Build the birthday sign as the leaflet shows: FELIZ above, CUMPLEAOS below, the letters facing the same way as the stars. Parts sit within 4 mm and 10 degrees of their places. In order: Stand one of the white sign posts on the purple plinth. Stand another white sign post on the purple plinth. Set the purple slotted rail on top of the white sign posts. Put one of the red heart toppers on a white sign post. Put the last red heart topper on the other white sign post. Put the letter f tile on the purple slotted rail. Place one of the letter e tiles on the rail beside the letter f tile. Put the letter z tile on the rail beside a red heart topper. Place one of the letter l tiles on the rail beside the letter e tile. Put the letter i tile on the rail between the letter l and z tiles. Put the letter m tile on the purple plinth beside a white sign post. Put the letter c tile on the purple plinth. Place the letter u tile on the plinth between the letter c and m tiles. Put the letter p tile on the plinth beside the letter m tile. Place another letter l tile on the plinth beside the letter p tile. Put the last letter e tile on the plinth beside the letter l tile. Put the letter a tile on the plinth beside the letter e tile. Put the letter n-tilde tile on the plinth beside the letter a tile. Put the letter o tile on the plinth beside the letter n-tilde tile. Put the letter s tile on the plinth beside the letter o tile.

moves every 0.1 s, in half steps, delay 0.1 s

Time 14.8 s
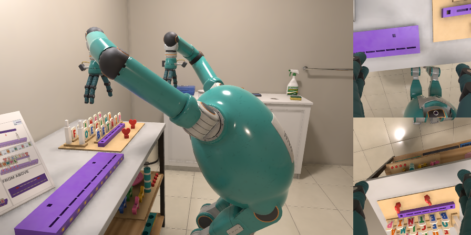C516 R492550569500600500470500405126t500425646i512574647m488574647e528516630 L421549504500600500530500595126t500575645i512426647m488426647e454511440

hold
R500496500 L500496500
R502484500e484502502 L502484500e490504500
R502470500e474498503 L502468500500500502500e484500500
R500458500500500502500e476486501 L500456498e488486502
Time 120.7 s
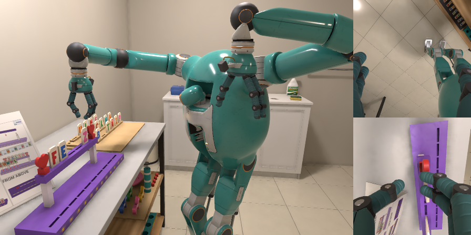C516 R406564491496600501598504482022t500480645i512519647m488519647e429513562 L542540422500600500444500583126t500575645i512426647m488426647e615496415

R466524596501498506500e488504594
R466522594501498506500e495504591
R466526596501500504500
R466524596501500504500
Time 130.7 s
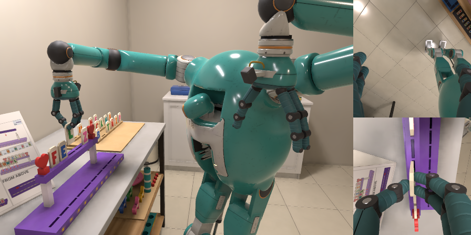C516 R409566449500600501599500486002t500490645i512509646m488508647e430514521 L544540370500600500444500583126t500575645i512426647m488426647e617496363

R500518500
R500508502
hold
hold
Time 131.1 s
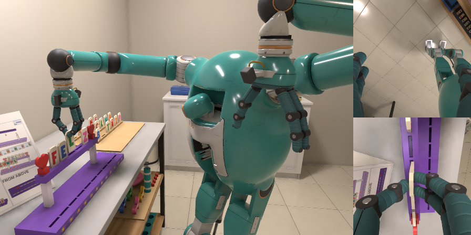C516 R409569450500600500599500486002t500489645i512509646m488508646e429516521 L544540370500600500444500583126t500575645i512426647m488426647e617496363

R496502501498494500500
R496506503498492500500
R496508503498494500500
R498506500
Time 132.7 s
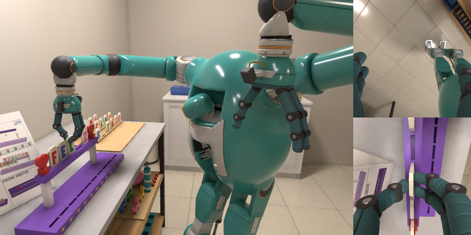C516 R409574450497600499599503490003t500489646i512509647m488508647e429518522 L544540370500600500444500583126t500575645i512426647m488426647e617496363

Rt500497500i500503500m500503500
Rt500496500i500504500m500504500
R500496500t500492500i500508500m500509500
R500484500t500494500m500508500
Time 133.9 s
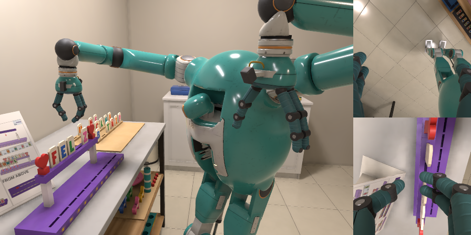C516 R403561471492600500600508495021t500480646i512519647m488519647e432510541 L544540370500600500444500583126t500575645i512426647m488426647e617496363

R472508593501494504500
R472508593501494504500
R472508593501494504500
R474506585501494504500
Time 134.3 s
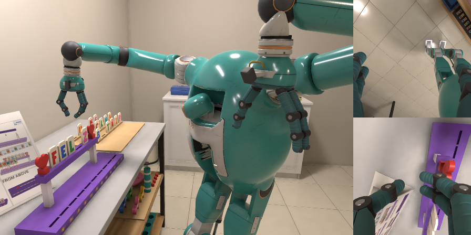C516 R396563491489599499599511499021t500480646i512519647m488519647e437510558 L544540370500600500444500583126t500575645i512426647m488426647e617496363

R478506572501494504500
R484504552501496504500
R489502537
R493502518
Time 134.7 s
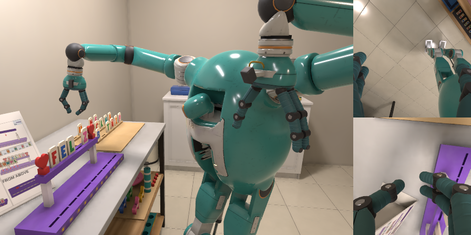C516 R393564503487599499599513503021t500480646i512519647m488519647e442508566 L544540370500600500444500583126t500575645i512426647m488426647e617496363

hold
hold
hold
B500499499
B497496490
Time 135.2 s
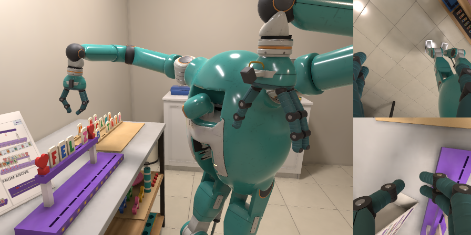C516 R392564505487599500599513502021t500480646i512519647m488519647e442508567 L543540370500600500444500583126t500575645i512426647m488426647e617496363

B493491473
B489486456
B485482444
R501500504 B484480438
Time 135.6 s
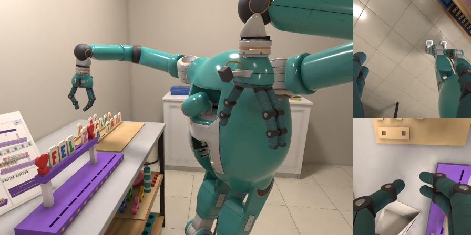C516 R396564529487599501599513491021t500480646i512519647m488519647e453508585 L531540378500600500454500589126t500575645i512426647m488426647e603496363

B485480440
B487483450
B491488465
B496495483
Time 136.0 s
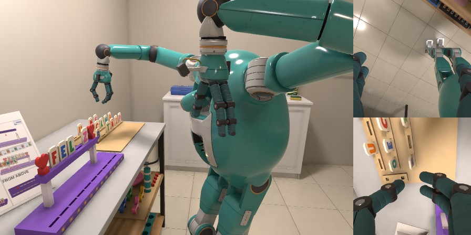C516 R407564562487599503596513476021t500480646i512519647m488519647e471508608 L517540392501600500468500595126t500575645i512426647m488426647e585496365

hold
hold
hold
hold
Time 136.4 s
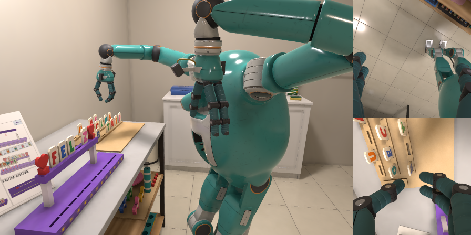C516 R407564562487599503596513475021t500480646i512519647m488519647e472508609 L516540391501600500469500595126t500575645i512426647m488426647e584496365

hold
hold
hold
hold
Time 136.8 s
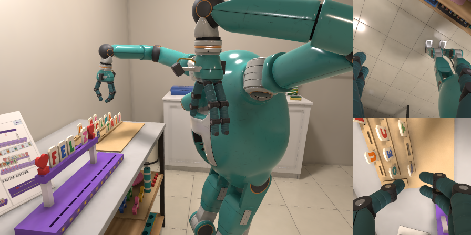C516 R407564563487599503596513475021t500480646i512519647m488519647e472508609 L516540392500600500469500595126t500575645i512426647m488426647e584496365

hold
R500508518
R499516537501498502500
R499526559502496504500
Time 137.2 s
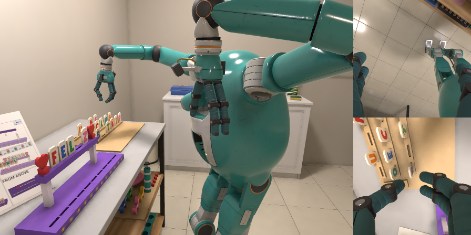C516 R407565566487599504596514476021t500480646i512519647m488519647e474508611 L516540392500600500469500595126t500575645i512426647m488426647e584496365

R499534577500494504500
R499542590500494504500
R498544598501494506500
R498544600501494506500
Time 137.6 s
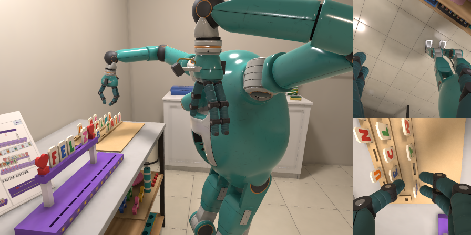C516 R407574585483598503596517480021t500480646i512519647m488519647e482507617 L516540392500600500469500595126t500575645i512426647m488426647e585496365

R499544599501494506500
R499546599501494506500
R498548598501494506500
R498552593502494504500
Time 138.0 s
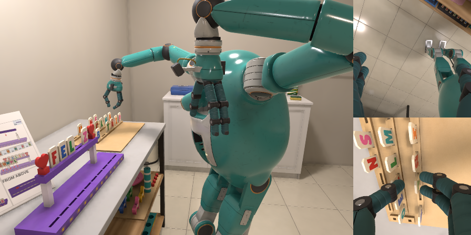C516 R406584607479598503596521485021t500480646i512519647m488519647e489506621 L516540392500600500469500595126t500575645i512426647m488426647e585496365

R497554582502494504500
R500556556500496504500
R501554529500498504500
R500548509
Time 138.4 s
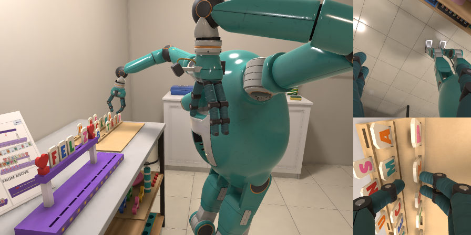C516 R406596619476597502596524488021t500480646i512519647m488519647e489510622 L516540392500600500469500595126t500575645i512426647m488426647e585496365

R499538503
R500522500
hold
hold
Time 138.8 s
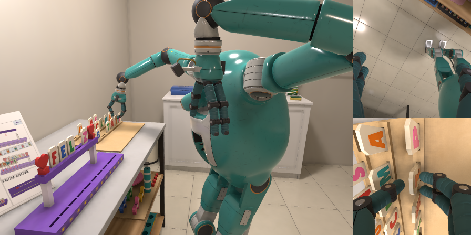C516 R406601620476597503596524488021t500480646i512519647m488519647e488512621 L516540392500600500469500595126t500575645i512426647m488426647e584496365

hold
R500504500t500505500i500495500m500495500
R500508500
Rt500505500i500495500m500495500
Rt500505500i500495500m500495500
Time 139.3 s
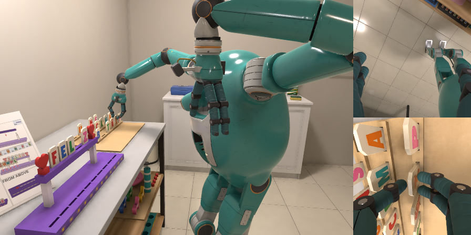C516 R406602620476597503596524488012t500485646i512514647m488515647e487512621 L516540392500600500469500595126t500575645i512426647m488426647e584496365

Rt500505500i500495500m500495500
Rt500505500i500495500m500495500
Rt500505500i500494500m500494500
Rt500502499i500498499m500498499
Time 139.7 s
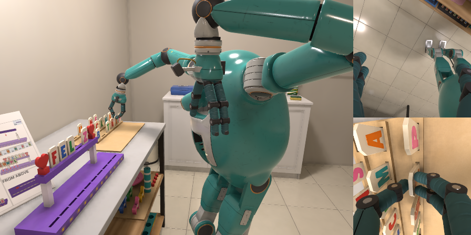C516 R406602620476597503596524488004t500489646i512510647m488510647e487512621 L516540392500600500469500595126t500575645i512426647m488426647e584496365

R502496499t500505497i500497498m500497498
R504492500t500509496i500495497m500495497
R508486498t500509496i500493497m500494497
R511484499m500493497
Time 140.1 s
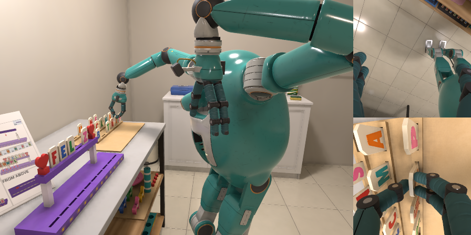C516 R407601620476597503596524488002t500491645i512510647m488510647e488511622 L516540392500600500469500595126t500575645i512426647m488426647e584496365

R513480500
R513476498
R508468498
R503458496501500497500
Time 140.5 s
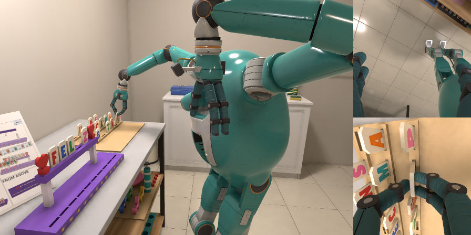C516 R410595619476597503596524488002t500491645i512510647m488510646e491507622 L516540392500600500469500595126t500575645i512426647m488426647e584496365

R502440490
R501424475499500498500
R500420453498500496500
R498426431500500496500
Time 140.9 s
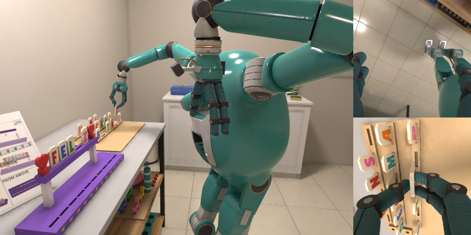C516 R410580614478597503597523488002t500491645i512510647m488510646e494503622 L516540392500600500469500595126t500575645i512426647m488426647e584496365

R499442415500500496500
R500456403500500496500
R502466398499500494500
R501470396e459510481
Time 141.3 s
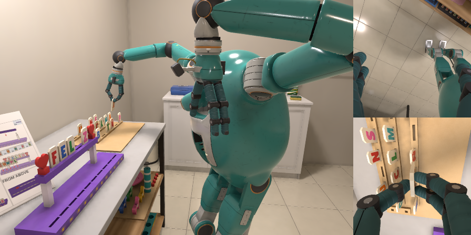C516 R410570594481598503597519488002t500491645i512510647m488510646e490504621 L516540392501600500469500595126t500575645i512426647m488426647e584496365

R501472396498502496500
R500472394498502496500
R501474396500500496500
R499472397500500496500
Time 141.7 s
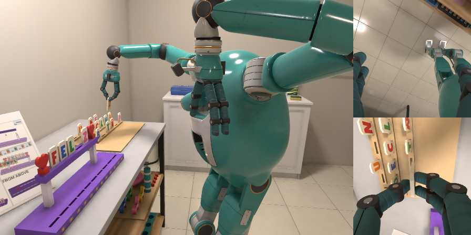C516 R410563571483599503598517487002t500491645i512510647m488510646e479507615 L516540392500600500469500595126t500575645i512426647m488426647e584496365

R501472396498500496500
R501472396498500496500
R501472396500500496500
R500472394499500494500e443498433
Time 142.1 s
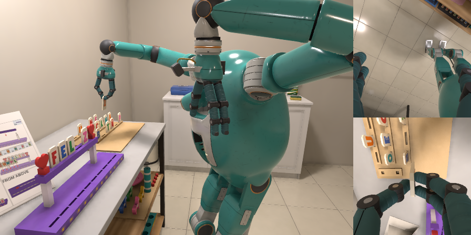C516 R410557548486599502598514487002t500491645i512510647m488510646e466510603 L516540392500600500469500595126t500575645i512426647m488426647e584496365

R500474394e447496428
R501472396498500496500e450498425
R502474395500500496500e453498418
R501472396500500496500
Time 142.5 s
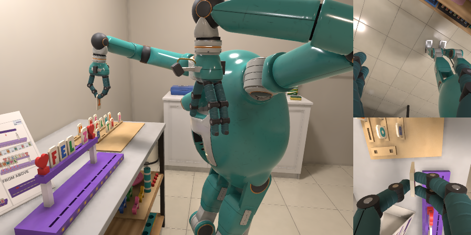C516 R410552526490599502599510486002t500491645i512510647m488510646e455509586 L516540392501600500469500595126t500575645i512426647m488426647e584496365

R501470396
R501474396498500496500
R501472396498500496500e477482404
R502472395498500496500e488464403
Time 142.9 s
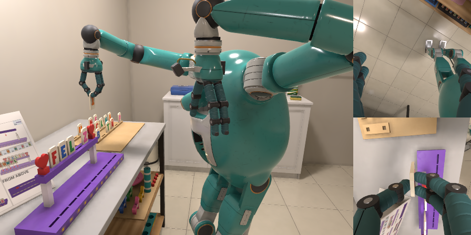C516 R411544500493600501599507486002t500491645i512510647m488510646e448506566 L516540392501600500469500595126t500575645i512426647m488426647e584496365

R502472395498500496500e495464399
R502472398498500496500
R501478396
R501486396501500497500
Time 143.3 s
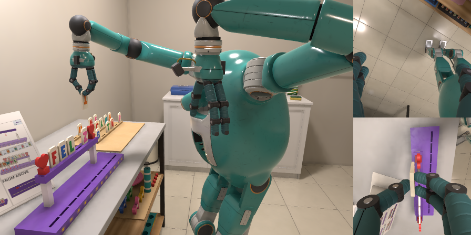C516 R411539480495600501599505486002t500491645i512510647m488510646e448501543 L516540392501600500469500595126t500575645i512426647m488426647e584496365

R502514402500500496500
R502546416
R499576445499502498500
R497594472499502498500
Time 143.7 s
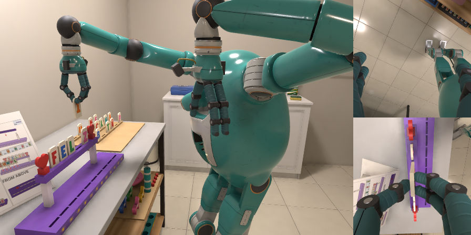C516 R411548462498600501599502486002t500491645i512510647m488510646e452505523 L516540392500600500469500595126t500575645i512426647m488426647e584496365

R497596490498500496500t500507497i500492496e489548505
R499584498e490540512
R498564501e492532511
R500544500e495522507
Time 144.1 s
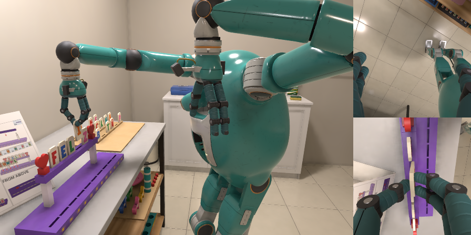C516 R411566461500600500599500486001t500491645i512509646m488510646e450514524 L516540392500600500469500595126t500575645i512426647m488426647e585496365

R500524500
R500506500
hold
hold
R494502501498500501500
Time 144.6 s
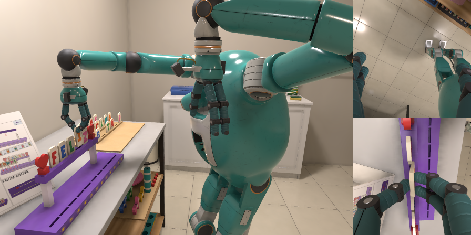C516 R411569461500600500599500486001t500491645i512509646m488510646e450516525 L516540392500600500469500595126t500575645i512426647m488426647e584496365

R489506501497498499500
R494506501497498499500
hold
R500502500
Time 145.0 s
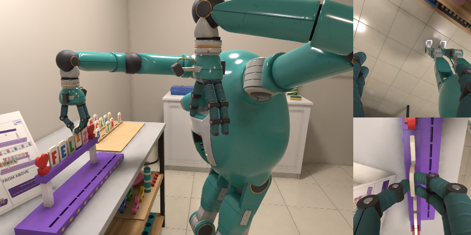C516 R410570461500600499599500487001t500491645i512509646m488510646e449516525 L516540392500600500469500595126t500575645i512426647m488426647e584496365

R500504500
R500508500
R500510500
R502512499502500504500
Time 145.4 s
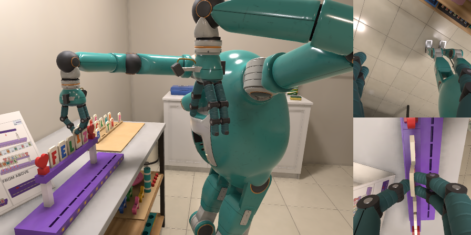C516 R410571461500600499599500487001t500491645i512509646m488510646e449517525 L516540392500600500469500595126t500575645i512426647m488426647e584496365

R502512499501500506500
R503512501
R501512502499500503500
hold
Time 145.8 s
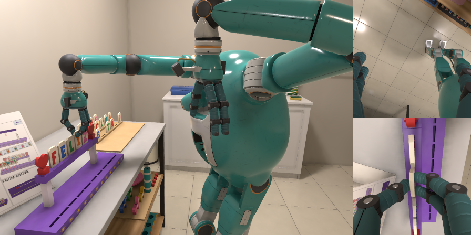C516 R410574461497600499599503487001t500491645i512509646m488510646e449518527 L516540392500600500469500595126t500575645i512426647m488426647e584496365

hold
R502502499
hold
hold
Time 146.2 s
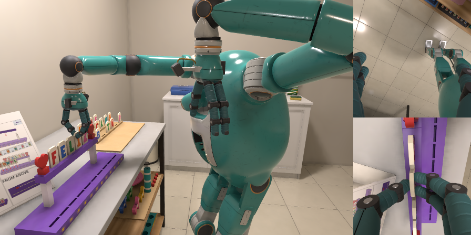C516 R410574461496600499599503487001t500491645i512509646m488510646e449518527 L516540392500600500469500595126t500575645i512426647m488426647e584496365

hold
Ri500493498m500492497
Rt500504499i500496499m500495499
R500500500t500501500i500499500m500499500
Rt500499500i500501500m500501500
Rt500498500i500503500m500503500
Rt500497499i500504499m500504499
R500498500t500493500i500506500m500506500
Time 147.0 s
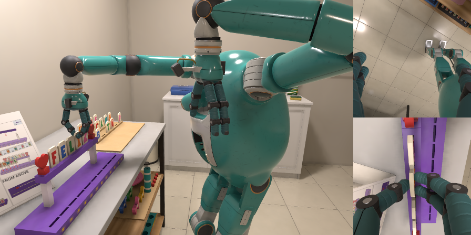C516 R410574461497600499599503487006t500489646i512511646m488512647e449518527 L516540392501600500469500595126t500575645i512426647m488426647e584496365

R500490500t500492500i500507500m500507500
R500474500
R499456503501500502500
R497436513
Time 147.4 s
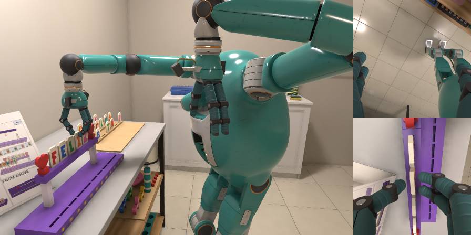C516 R410570461496600499599503487020t500481645i512518646m488518647e449516527 L516540392500600500469500595126t500575645i512426647m488426647e584496365

R496430531502500504500t500499500
R491450565501500506500
R488476591501500506500e485482598
R487502606501500506500e488494607
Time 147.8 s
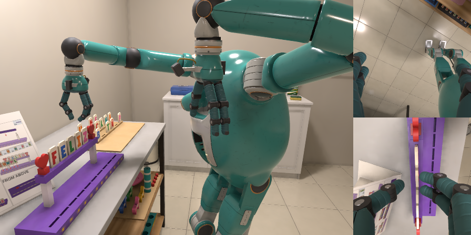C516 R409558471492600500599507487022t500480645i512519646m488519647e447510540 L516540392500600500469500595126t500575645i512426647m488426647e584496365

R487514606501500506500e495504604
R486522604502500504500e502510600
R486522604502500504500e507508597
R488524603503500505500e513508595
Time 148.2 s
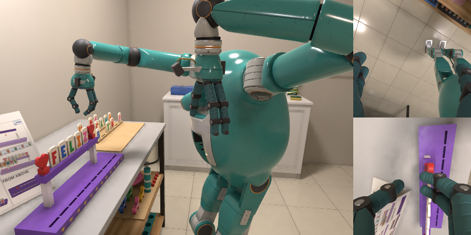C516 R406561494488599500598512487022t500480645i512519646m488519647e447511563 L516540392500600500469500595126t500575645i512426647m488426647e584496365

R489524605501500506500e521508593
R489522605501500506500e527506587
R486522604501500506500e531504583
R486526604502500504500e533504577
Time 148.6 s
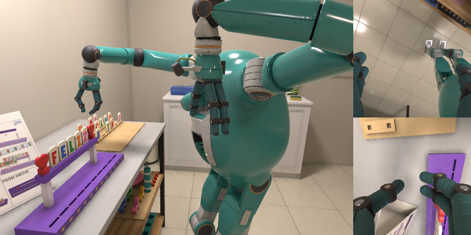C516 R403566517483599501598517487022t500480645i512519646m488519647e452513582 L516540392500600500469500595126t500575645i512426647m488426647e585495365

R486524604503500505500
R488522603501500506500
R488522603501500506500
R488522603501500506500
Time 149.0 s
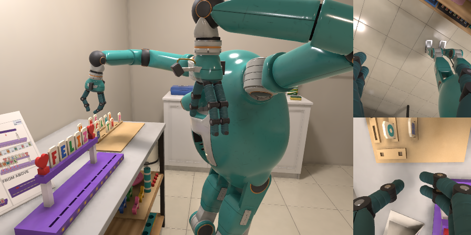C516 R400572539479598502597521487022t500480645i512519646m488519647e461513598 L516540392500600500469500595126t500575645i512426647m488426647e585496365

R488524603501500506500
R488524603501500506500
R489522605501500506500
R489522605501500506500
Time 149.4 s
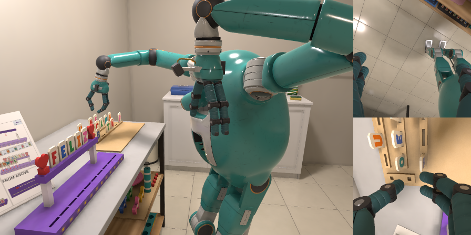C516 R398577562475597503596525488022t500480645i512519646m488519647e471513609 L516540392500600500469500595126t500575645i512426647m488426647e585496365

R488522603501500506500e540490534
R486524604501500506500e533488526
R486524604503500505500
R488522603501500506500
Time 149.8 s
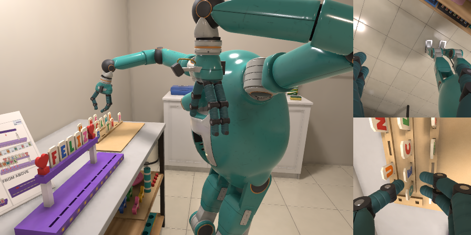C516 R395582585471596503595530488022t500480645i512519646m488519647e478511615 L516540392500600500469500595126t500575645i512426647m488426647e585495365

R490526604501500506500
R488524603501500506500
R489526600501500506500
R489532596501500506500
